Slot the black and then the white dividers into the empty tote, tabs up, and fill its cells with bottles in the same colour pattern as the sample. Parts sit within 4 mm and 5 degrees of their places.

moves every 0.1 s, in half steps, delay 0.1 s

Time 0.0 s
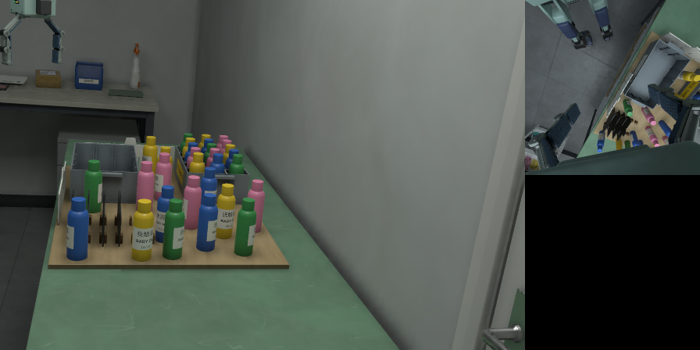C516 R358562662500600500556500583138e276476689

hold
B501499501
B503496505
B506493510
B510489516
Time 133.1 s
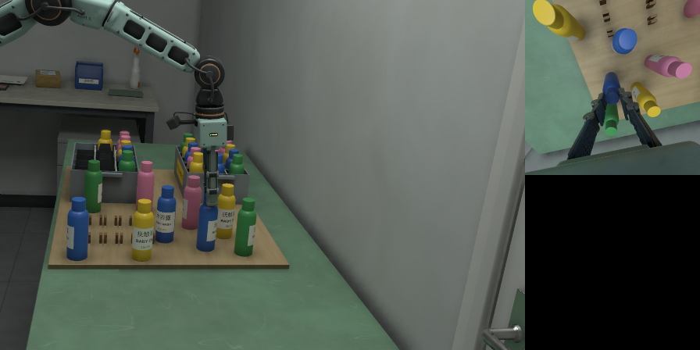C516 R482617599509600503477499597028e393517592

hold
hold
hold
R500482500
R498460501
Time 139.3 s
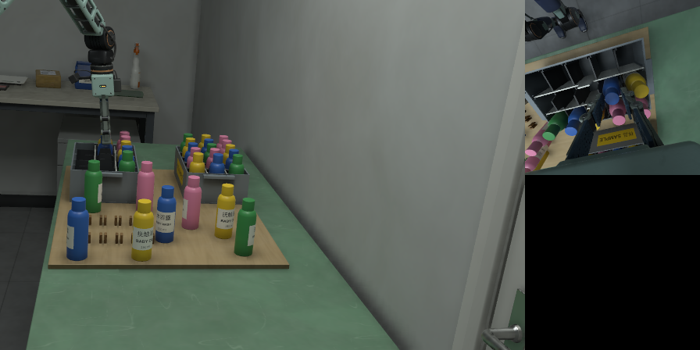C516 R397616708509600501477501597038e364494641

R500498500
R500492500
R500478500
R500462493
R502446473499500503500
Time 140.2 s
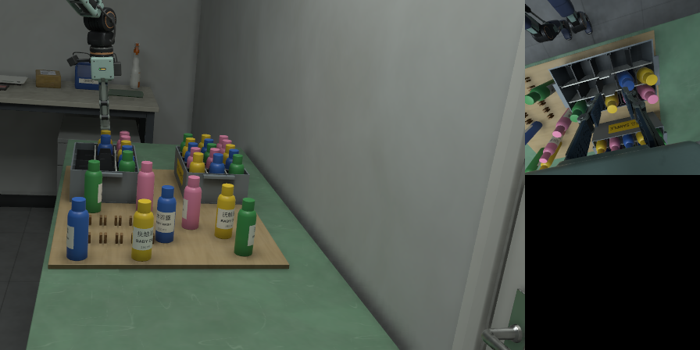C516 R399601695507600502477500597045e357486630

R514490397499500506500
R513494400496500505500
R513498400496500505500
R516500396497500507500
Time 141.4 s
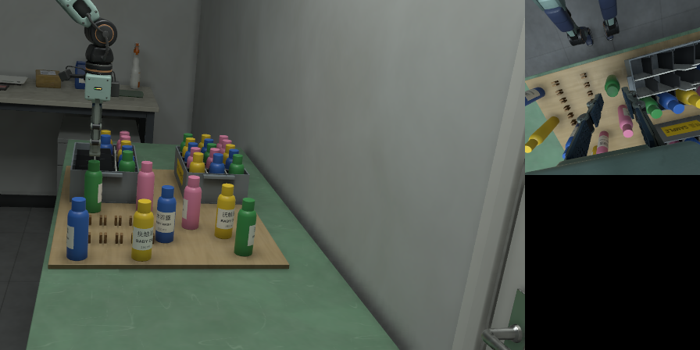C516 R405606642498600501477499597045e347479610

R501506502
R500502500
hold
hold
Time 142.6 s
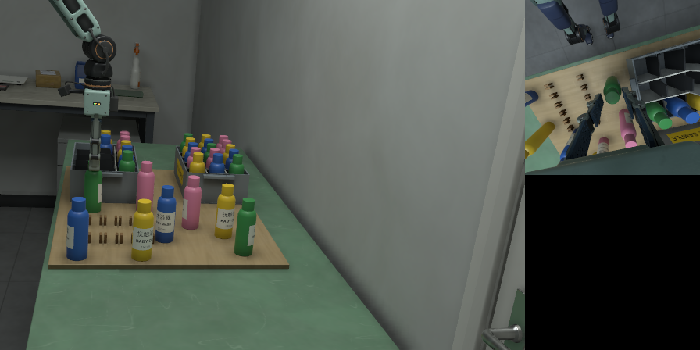C516 R405616642499600500478500598045e354482610

R500504500
R500502500
R500500500500500500460
R500500500500500500460
R500500500500500500460
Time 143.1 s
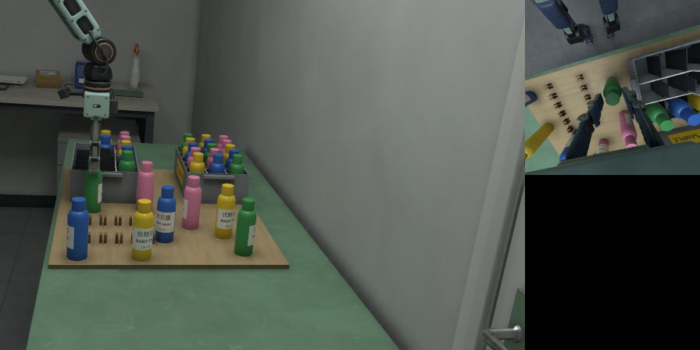C516 R405617642499600500478500598044e355482610

R500500500500500500464
hold
hold
hold
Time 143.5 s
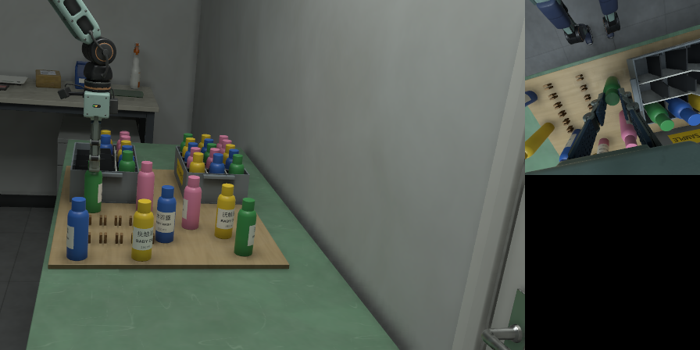C516 R405617642499600500478500598028e355482610

hold
R500482500
R500460500
R499432498
R499412503
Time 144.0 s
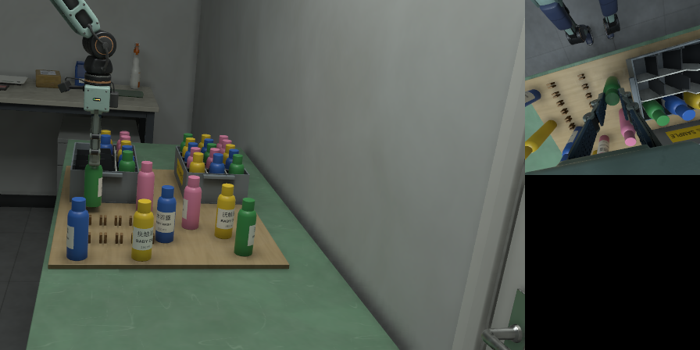C516 R405611642499600500478500598028e352481610

R499402517
R498402534
R497416556
R495430579
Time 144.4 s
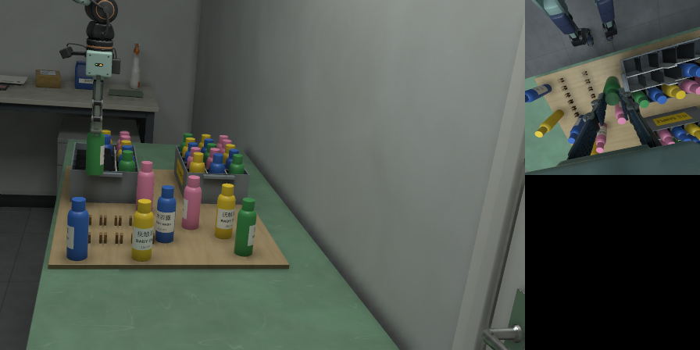C516 R405590647499600500478500598028e339477610

R495450595500498500500
R493466603
R490480605
R490490605
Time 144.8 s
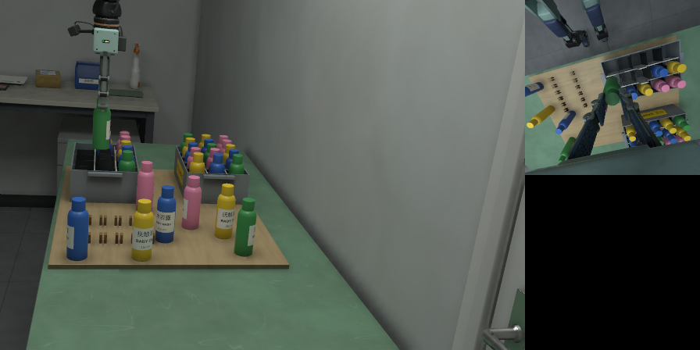C516 R404580668499600499477501597028e341478614

R487498604
R487506600
R488522576
R493534546
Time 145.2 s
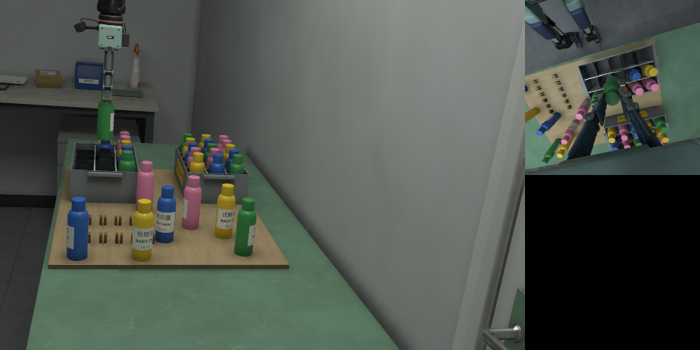C516 R401580690499600499477501597028e352482622

R497530518
R499522503500500500500
R502512499
R502506499
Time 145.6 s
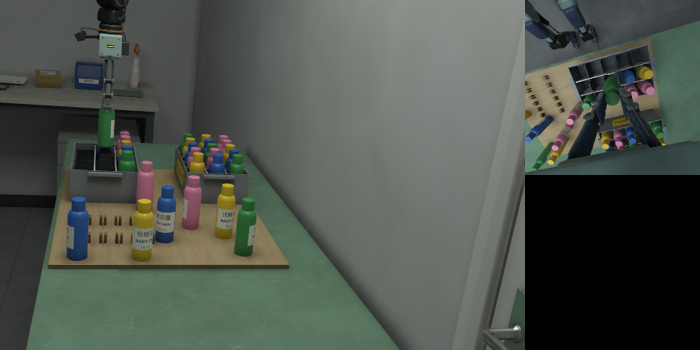C516 R401587694499600499477501597028e356485626

hold
R499500498
hold
hold
R498512501e510504496
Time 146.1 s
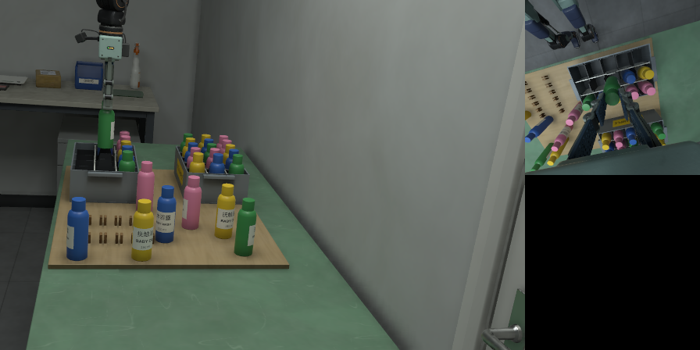C516 R401587694499600499477501597028e357485626

R498530501503500501500
R500552500
R500568500
R498578501
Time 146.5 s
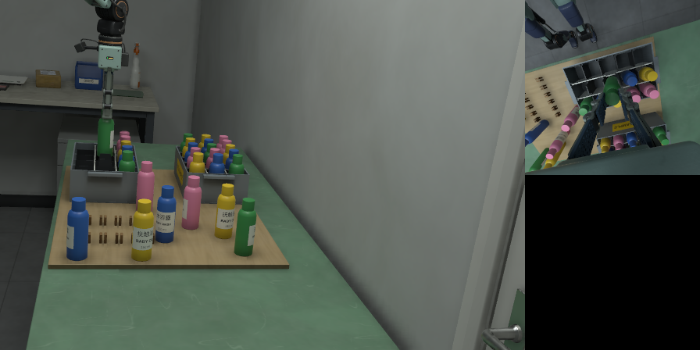C516 R401596694499600500477500597028e359487626

R498578501
R502564499
R500548500
R500532500
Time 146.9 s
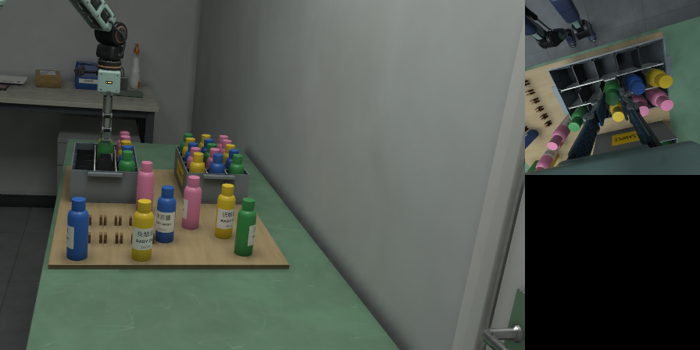C516 R400612694499600500477500597028e366491630

R500518500
R500508500
R500504500
hold
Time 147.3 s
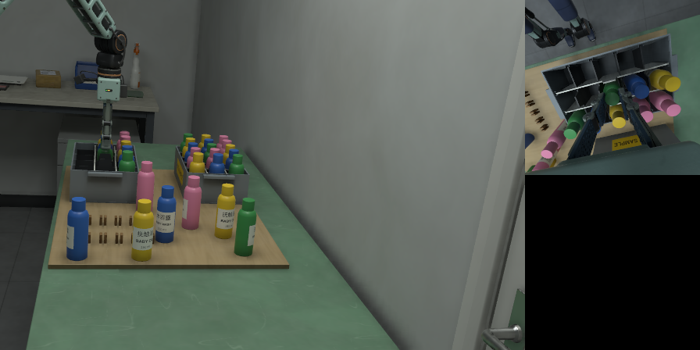C516 R401616694499600500477500597028e368493632

hold
R500500500500500500510
hold
hold
hold
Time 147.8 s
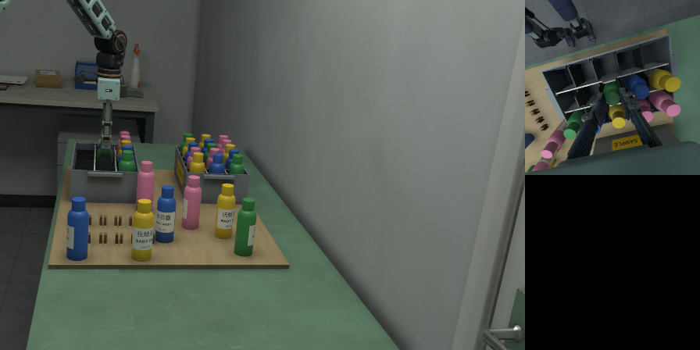C516 R401616694499600500477500597037e368493632

hold
R500498500
R500488500
R500474500
R506456491
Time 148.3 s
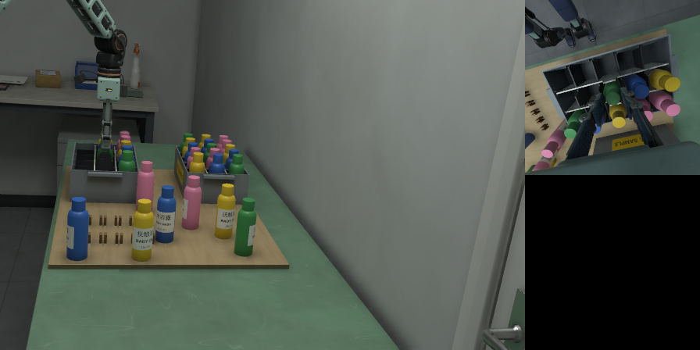C516 R401615694499600500477500597038e367493632

R519440477
R537440458500500500506
R554456438
R567472426e506494456
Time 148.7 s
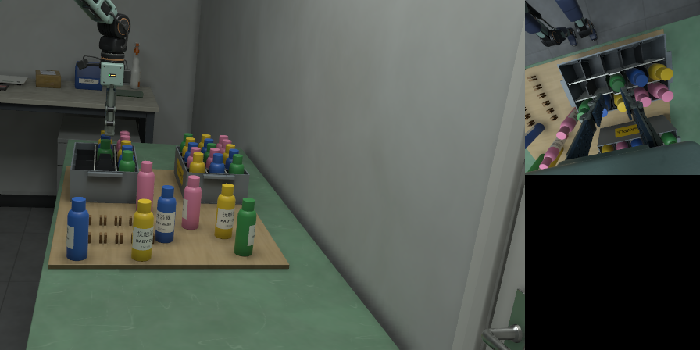C516 R405603689499600500477500597039e363488626

R571484421
R571494421
R573498420
R571502421
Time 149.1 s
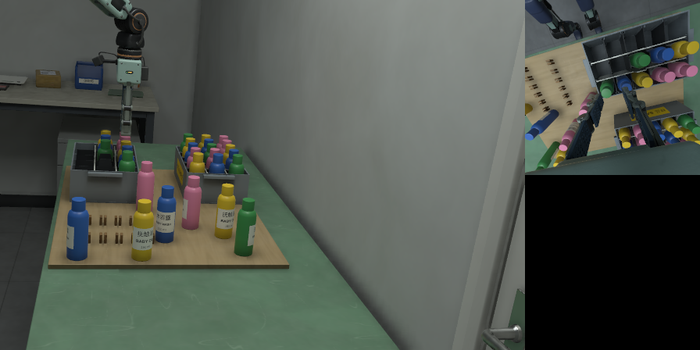C516 R420599672499600501477499597045e365488617

R570508423
R557518436
R541528456
R523532476
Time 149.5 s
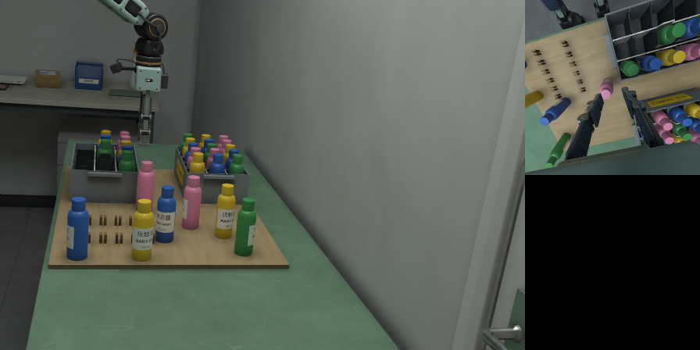C516 R433600657499600501477499597044e370491611

R509526492
R502518499
R500508500
R500504500
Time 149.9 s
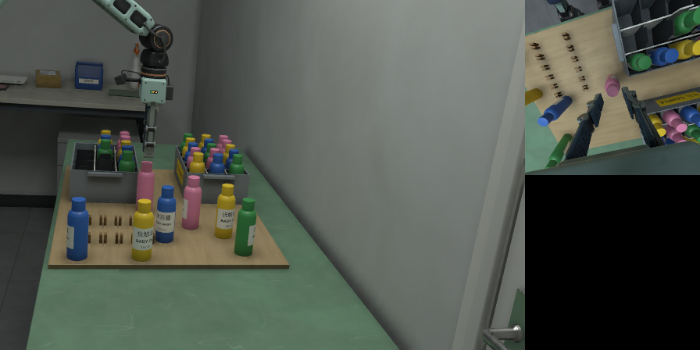C516 R437607652499600500477499597044e374493611

hold
hold
hold
R499512498
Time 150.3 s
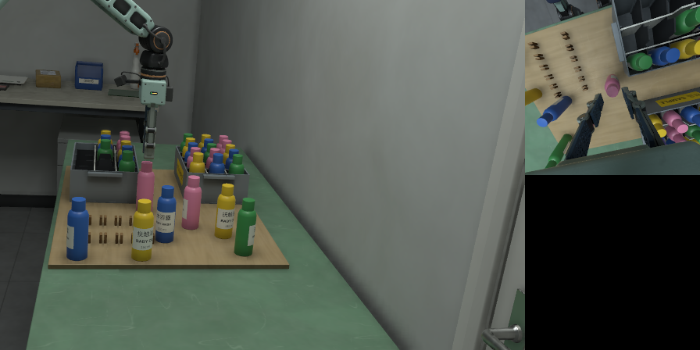C516 R437607652499600500477500597045e374493611

R499526498
R498534501
R499534503500502500500
R500528500e515512498
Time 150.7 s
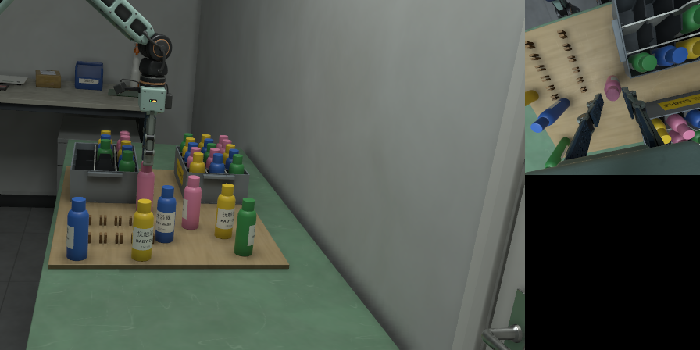C516 R437613652499600500477500597044e375495611

R500518500
R500510500
R500504500
R500502500
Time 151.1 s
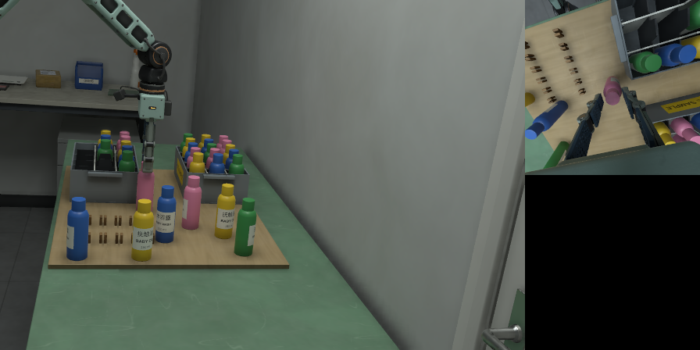C516 R437616652499600500478500597044e378497611

hold
R500500500500500500460
R500500500500500500460
R500500500500500500460
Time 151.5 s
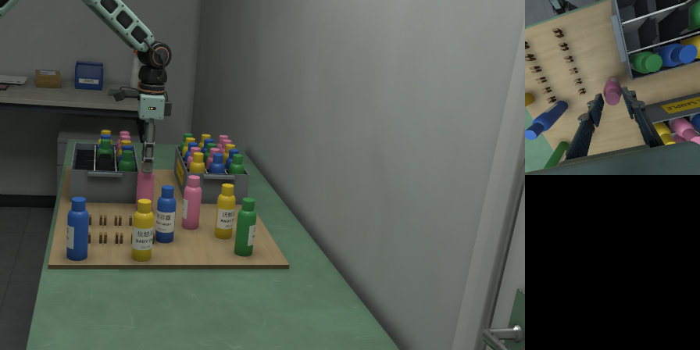C516 R437617652499600500478500597039e378497611

R500500500500500500467
hold
hold
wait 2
R500482500
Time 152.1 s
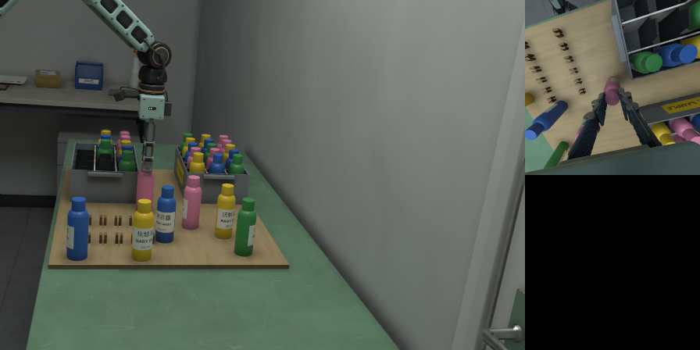C516 R437617652499600500478500597027e378497611

R500462500
R500434500
R500416500
R497402502
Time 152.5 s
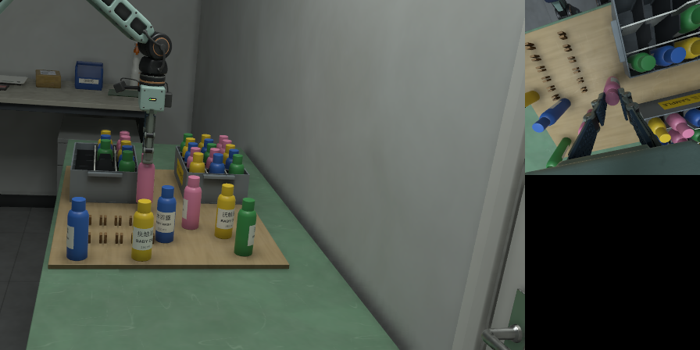C516 R437609652499600500478500597027e374494610

R492400505
R479402515
R464414529
R446438545
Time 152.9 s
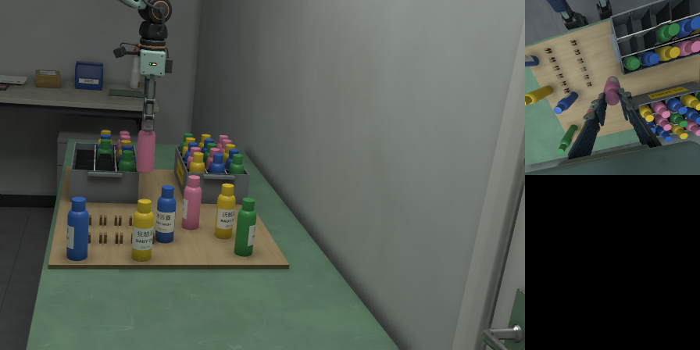C516 R435587654499600500478499598027e365487610

R431460559
R422484565498498501500
R421498566
R424510564e481494514
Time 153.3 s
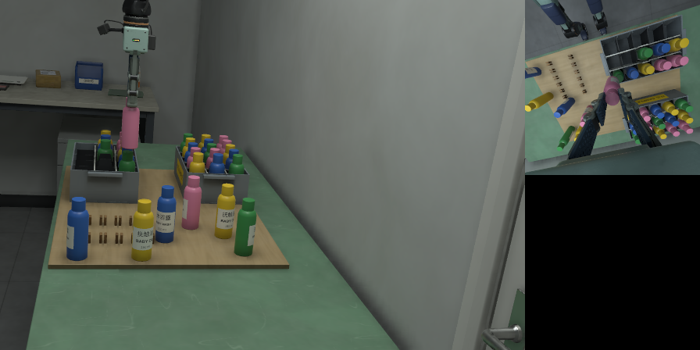C516 R421577666499600500477500597027e355482614

R429518560e489496512
R446528545
R466534528
R484532512
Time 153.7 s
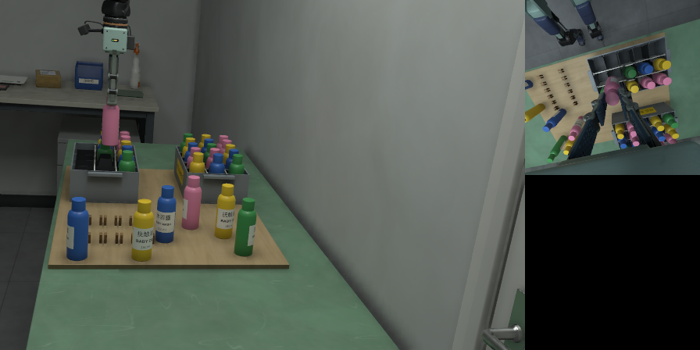C516 R406581679499600499477501597027e352481617

R497520502
R502512499
R502506499
hold
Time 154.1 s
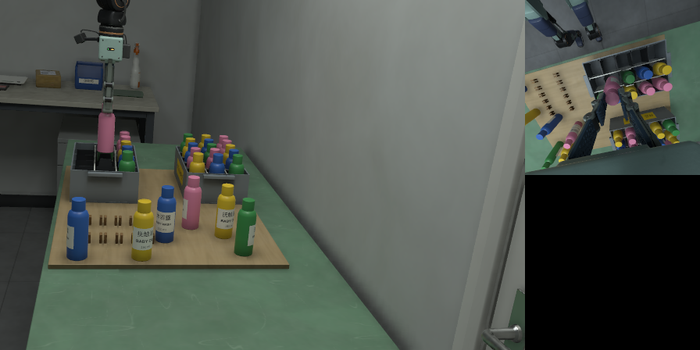C516 R404587680499600499477500597027e353482618

hold
hold
R500512500
R500530500
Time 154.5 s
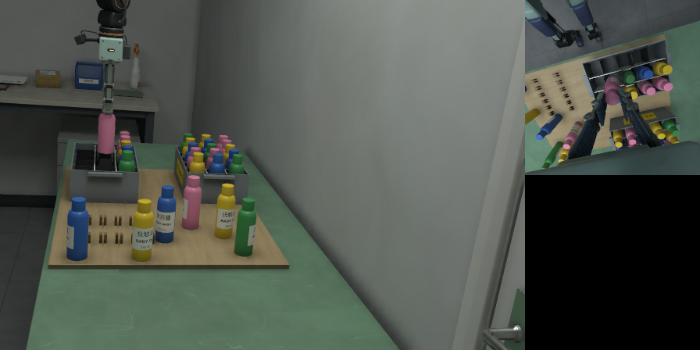C516 R404587680499600499477500597027e353482618

R500552500
R498568501
R500578500
R500576500
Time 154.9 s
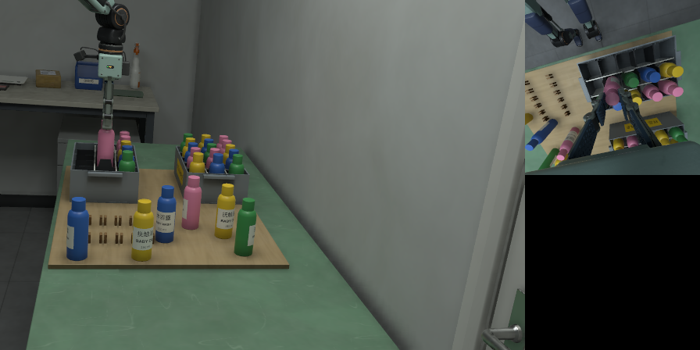C516 R404600681499600499477500597027e358484620

R500564500
R500550500
R500534500
R500518500
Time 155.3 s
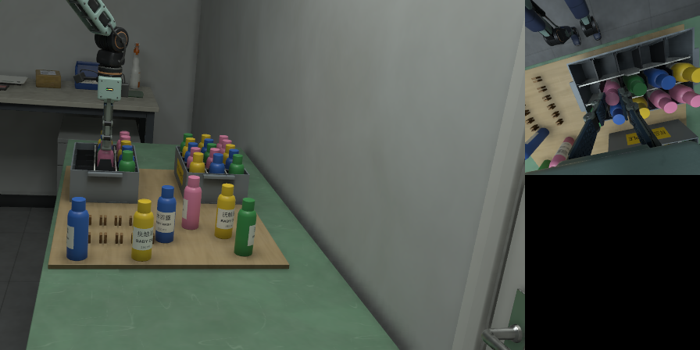C516 R404614681499600499477500597027e365489624

R500508500
R499504498
hold
hold
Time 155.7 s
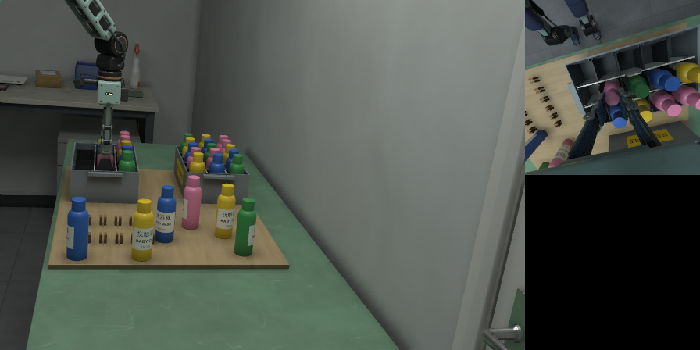C516 R404616680499600500477500597027e366490624

R500502500500500500511
hold
R500500500
hold
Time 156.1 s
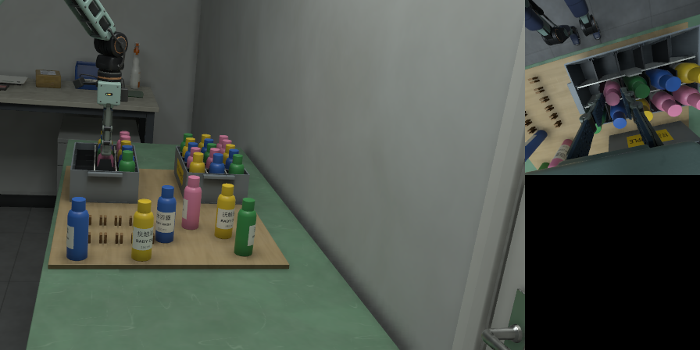C516 R404616680499600500477500597039e366490624

hold
R500498500
R500494500
R500482500
R502466499
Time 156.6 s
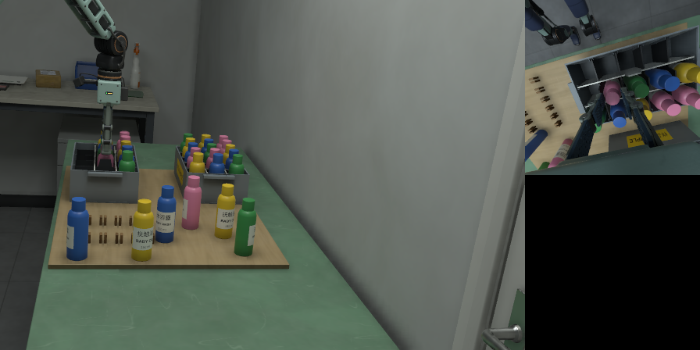C516 R404615680499600500477500597039e366490624

R513450483
R528440462500500500506
R543450440e486486459
R554466424
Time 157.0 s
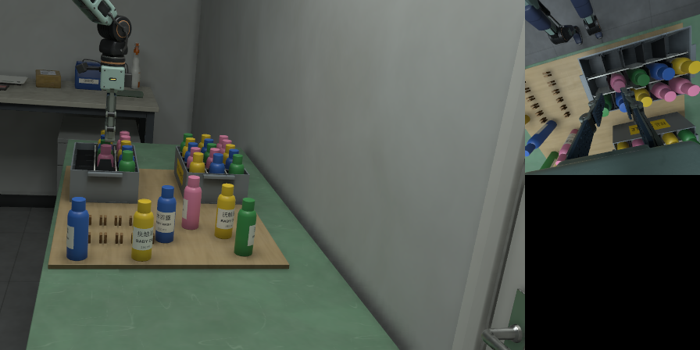C516 R408603675499600500477500597041e361486620

R562482414
R564488413
R562492414
R564496413
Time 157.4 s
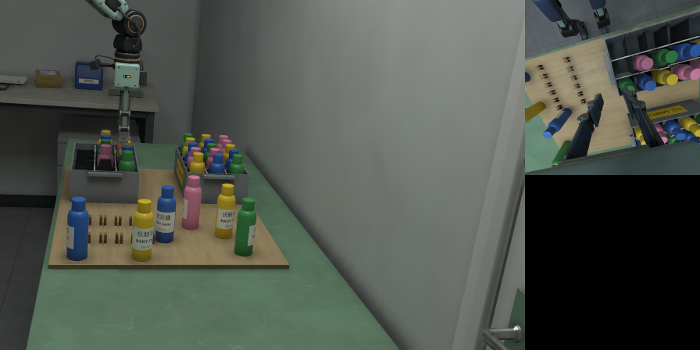C516 R421599656499600500477499597045e361485611

R562498414
R562500414
R562502414
R564502413e529522463
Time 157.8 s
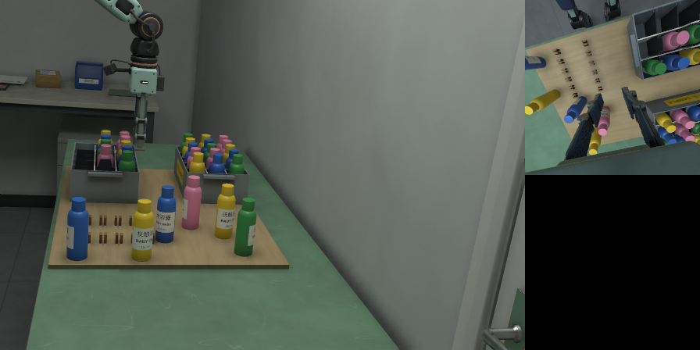C516 R435599637499600500477499597045e364487605

R564504413500502500500
R562506414
R560510415
R556514423
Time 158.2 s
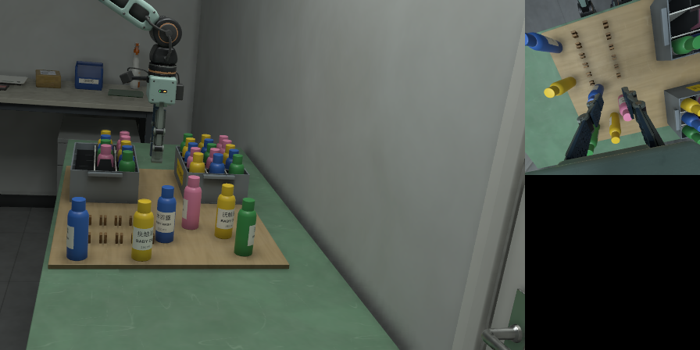C516 R448600618498600501478499597045e371493596

R545520437
R530524458
R515524479
R506520494
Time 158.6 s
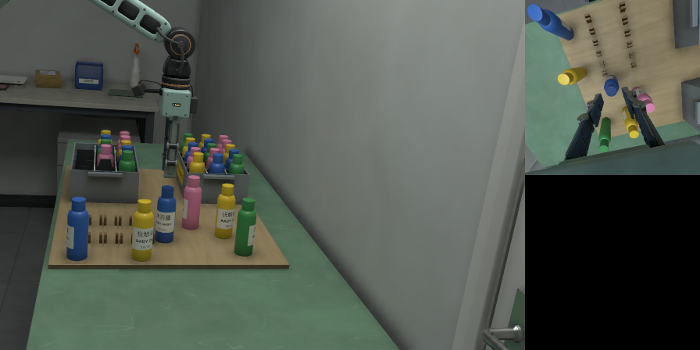C516 R457604606498600501478499597045e378499591

R501514502
R501508502
hold
hold
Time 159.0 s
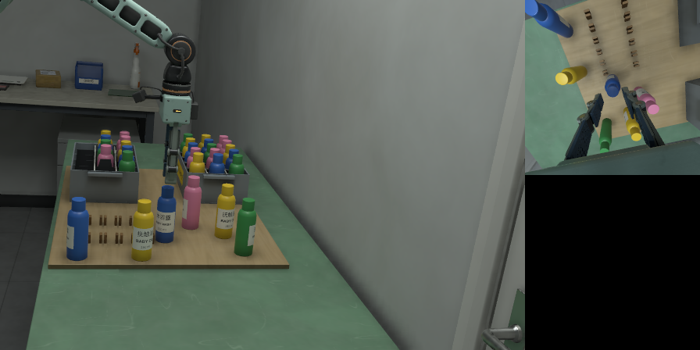C516 R457607605499600500478499597045e379500591

hold
R498510501
R498524501
R498532501
R500534500
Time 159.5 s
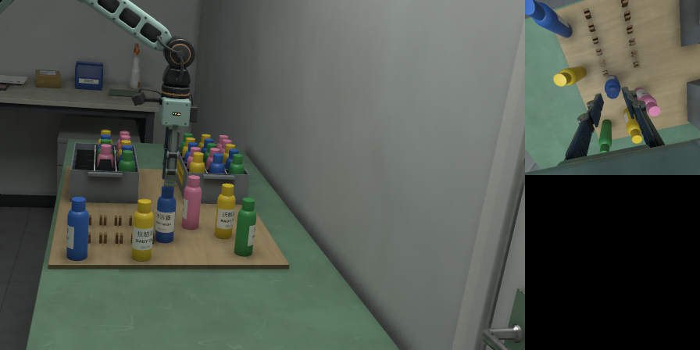C516 R457610605499600500478499597045e380501591

R500528500
R500520500
R500510500
R500506500
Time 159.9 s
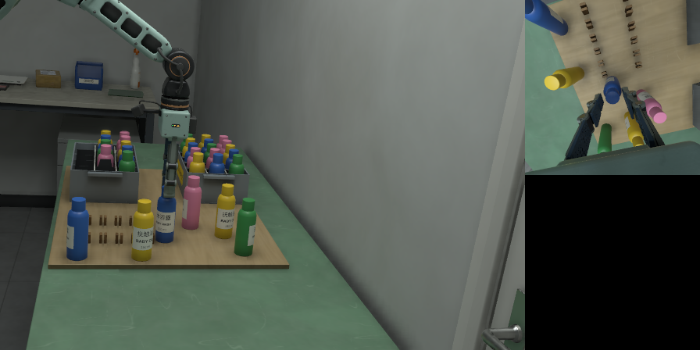C516 R457616605499600500478499597045e382503591

hold
hold
R500500500500500500460
R500500500500500500460
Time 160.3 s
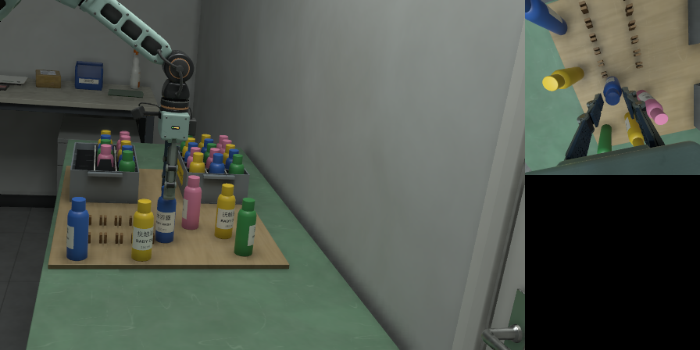C516 R457617605499600500478499597045e382503591

R500500500500500500460
hold
hold
hold
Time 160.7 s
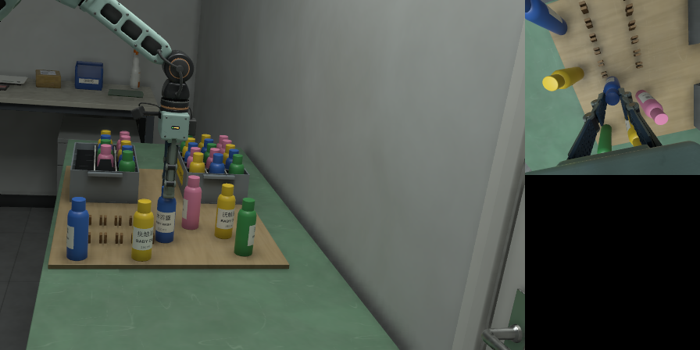C516 R457617605499600500478499597028e382503591

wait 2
R500482500
R498462501e488488496
R494438506e477478498
R489420512
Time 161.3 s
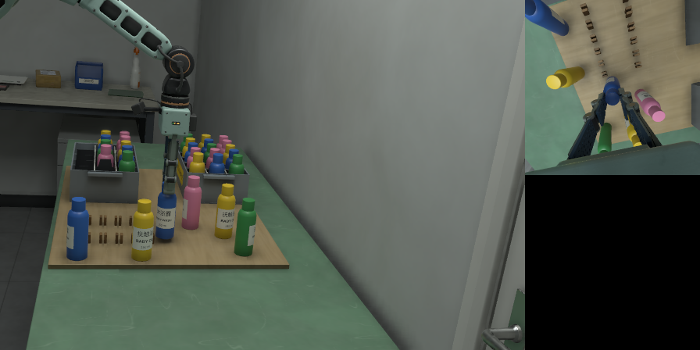C516 R457613606499600500478499597028e381502590

R477412528
R464420544
R451430558
R446444564
